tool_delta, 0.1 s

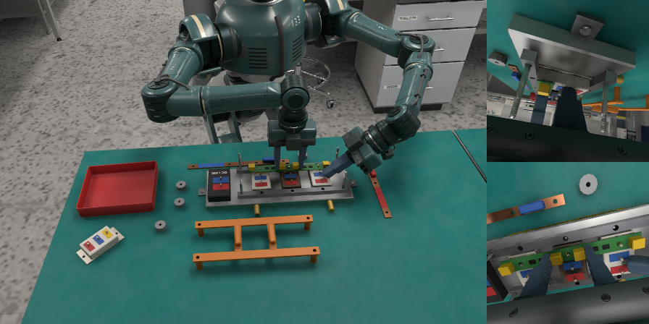R 85 715 788, -3 100 0, 100 3 3, 48. L 181 723 758, -77 63 -11, 13 -1 -99, 0. Base. Camera 780, -3 67 74, 100 4 0

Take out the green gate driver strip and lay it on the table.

R499500491497500499491 L510498507501503499501 B500500500
